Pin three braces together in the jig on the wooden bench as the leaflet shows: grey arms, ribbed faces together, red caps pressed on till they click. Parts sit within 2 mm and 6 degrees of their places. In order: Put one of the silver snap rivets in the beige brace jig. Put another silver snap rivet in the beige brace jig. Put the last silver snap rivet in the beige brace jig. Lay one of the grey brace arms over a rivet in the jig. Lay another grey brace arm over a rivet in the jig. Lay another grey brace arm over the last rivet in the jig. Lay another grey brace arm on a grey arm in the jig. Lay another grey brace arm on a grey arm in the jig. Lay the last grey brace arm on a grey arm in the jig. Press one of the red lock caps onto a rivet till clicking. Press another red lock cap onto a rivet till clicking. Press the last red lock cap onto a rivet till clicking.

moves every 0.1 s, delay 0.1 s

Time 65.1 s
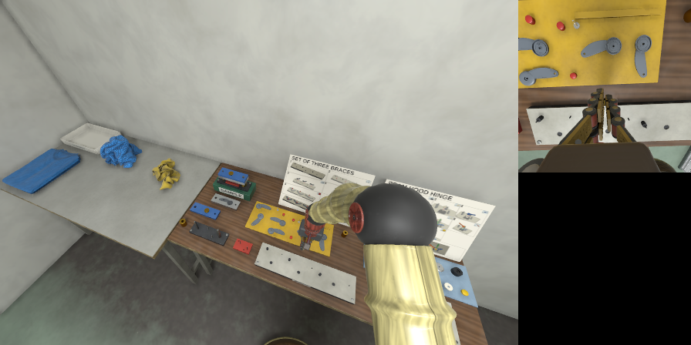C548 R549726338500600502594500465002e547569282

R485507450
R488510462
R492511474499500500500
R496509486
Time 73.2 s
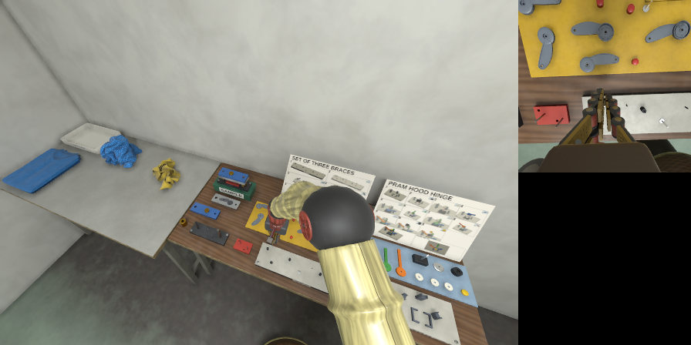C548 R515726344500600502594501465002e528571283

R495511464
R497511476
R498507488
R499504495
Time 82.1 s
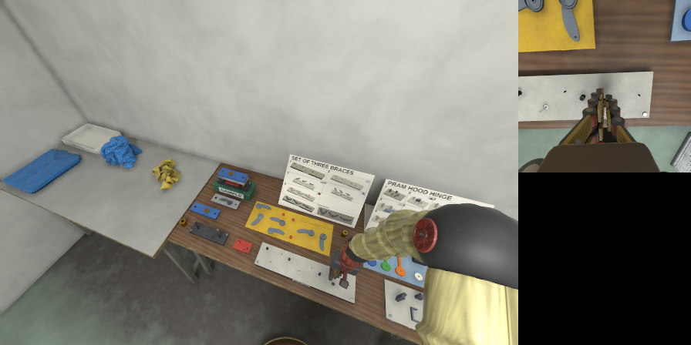C548 R576730309499600502594501465002e565564270

R502505494
hold
R500499499
hold
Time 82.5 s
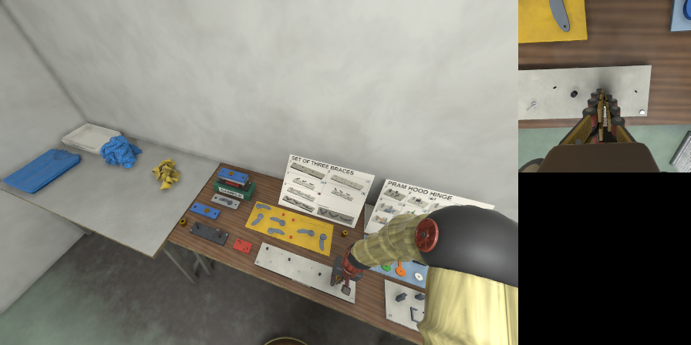C548 R577733305499600500594501465002e566565270

hold
R501499499
R501500499500499499500
R501502499
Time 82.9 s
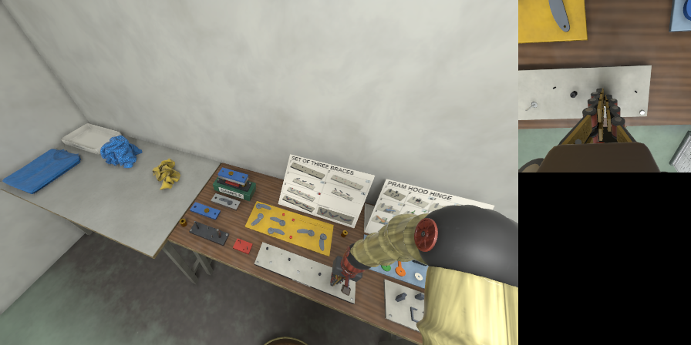C548 R577733306499600501594501465002e566565271

R500503499
R500503498
R500502498
hold
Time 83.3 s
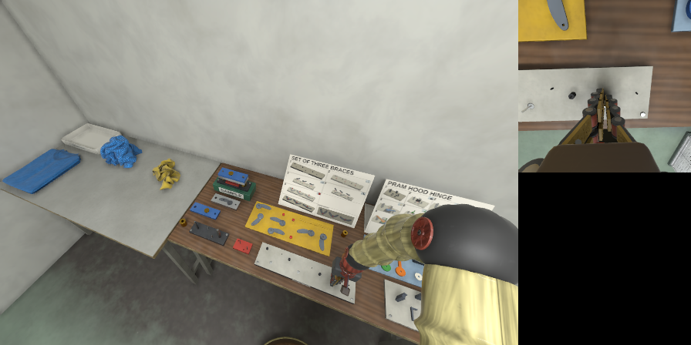C548 R578735306500600500594500466002e567567272

hold
R500499499500500500513
hold
hold
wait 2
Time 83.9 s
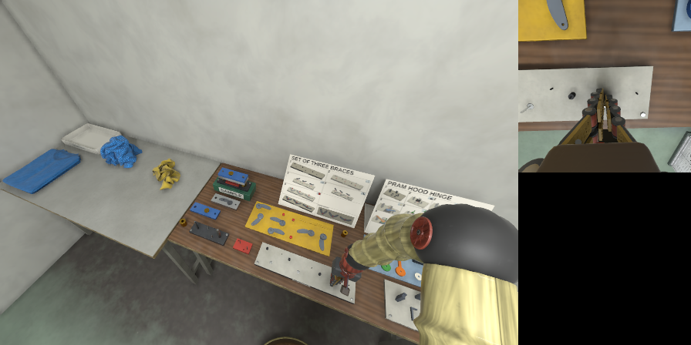C548 R577735306500600500594500466006e567567272

hold
hold
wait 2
R500494498
R500489499
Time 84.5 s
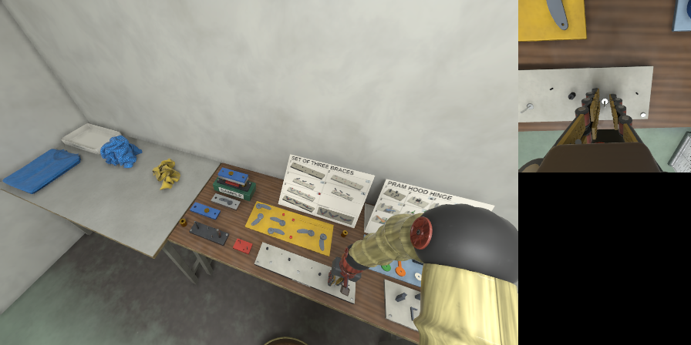C548 R577735306500600500594500466019e567567272

R500484500
R498482502500498500525
R492483511500493500500
R485487522500488500500
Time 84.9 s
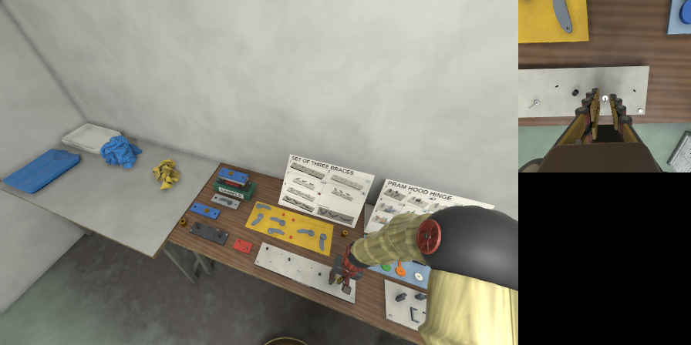C548 R577730306500600500594500467019e565563269

R476492534500481500500
R470497543500476500500
R468499546500474500500
R467499547501474501500
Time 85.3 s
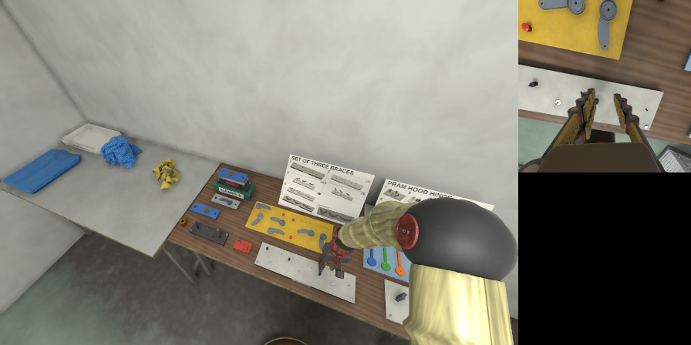C548 R568726320501600500600499492039e558564274

R467498546501473501500
R468498546501473501500
R468498547501474501500
R467498546501474501500
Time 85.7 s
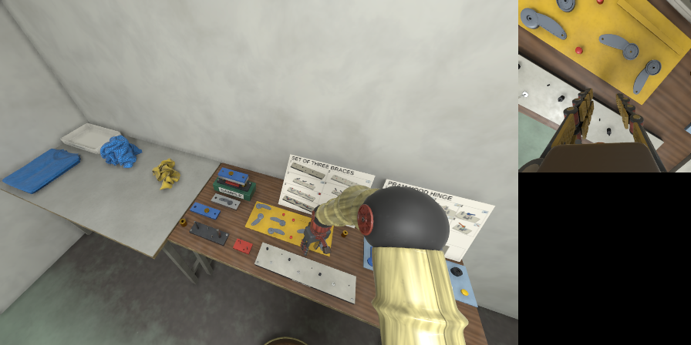C548 R553726340501600500595499532044e550569282

R467498546501473500500
R467499546501473500500
R468501545501474501500
R470503543501476501500
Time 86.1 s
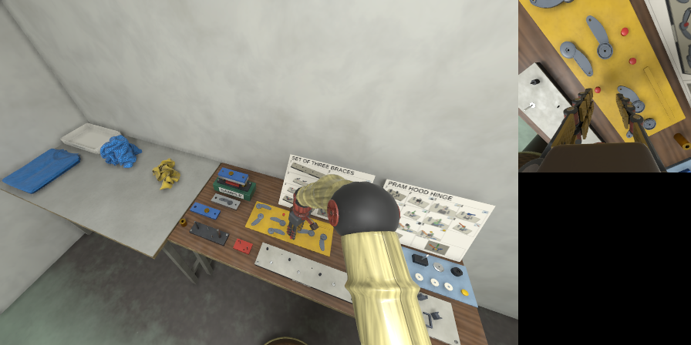C548 R539726360501600500575499566044e542578291

R477507533501482501500
R484510521501488500500
R493509509502494500500
R498506502
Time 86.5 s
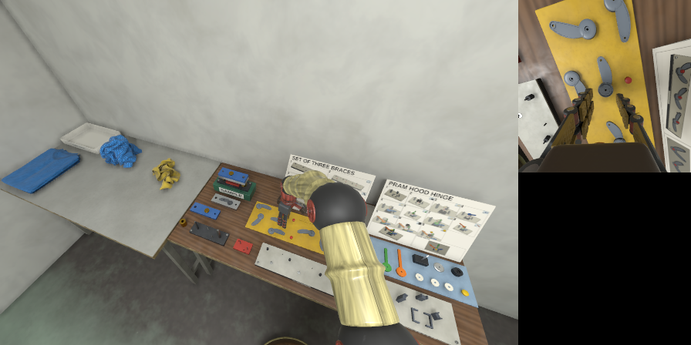C548 R529730375501600499554500584044e536588298

R501502499501500501500
hold
hold
hold
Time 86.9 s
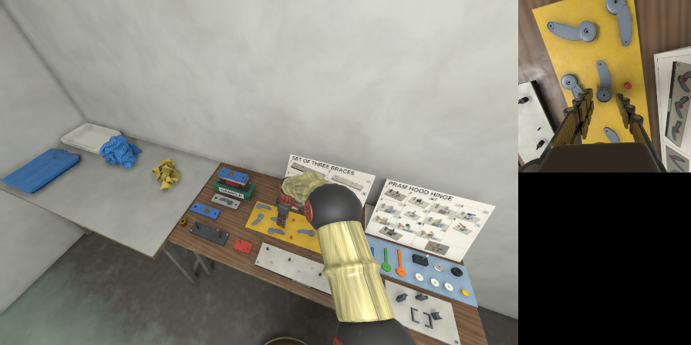C548 R528732376500600500552500585044e536590300

R499501498501499500500
R499504498
R499507498
R500508499500500500460
